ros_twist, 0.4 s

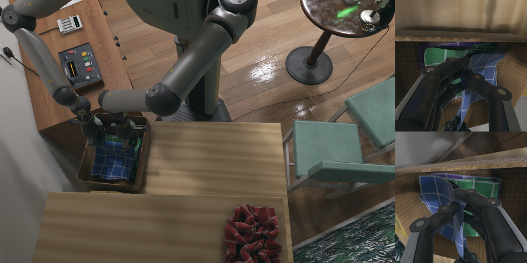R 529 -193 860, 24 8 -97, -91 -33 -25, 1, tips 0 -11 144, 23 -3 145, 0 8 147, -23 4 145. L 476 -52 859, 23 8 -97, 92 32 24, 0, tips 0 12 145, 23 3 145, 0 -6 148, -23 4 145. Base. Camera 697 429 2008, -33 -19 -93, -45 89 -3

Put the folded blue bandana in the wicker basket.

right_twist: {linear: {x: -0.049, y: -0.018, z: -0.061}, angular: {x: 0.02, y: -0.01, z: 0.00}}
right_gripper: {position: 0.000}
right_thumb: {thumb_x: 0.000, thumb_y: 0.000, thumb_z: 0.000}
right_index: {index_x: 0.000, index_y: 0.000, index_z: 0.000}
right_middle: {middle_x: 0.000, middle_y: 0.000, middle_z: 0.000}
right_ring: {ring_x: 0.000, ring_y: 0.000, ring_z: 0.000}
left_twist: {linear: {x: -0.051, y: -0.017, z: -0.058}, angular: {x: 0.01, y: -0.03, z: 0.00}}
left_gripper: {position: 0.000}
left_thumb: {thumb_x: 0.000, thumb_y: 0.000, thumb_z: 0.000}
left_index: {index_x: 0.000, index_y: 0.000, index_z: 0.000}
left_middle: {middle_x: 0.000, middle_y: 0.000, middle_z: 0.000}
left_ring: {ring_x: 0.000, ring_y: 0.000, ring_z: 0.000}
cmd_vel: {linear: {x: 0.000, y: 0.000}, angular: {z: 0.000}}
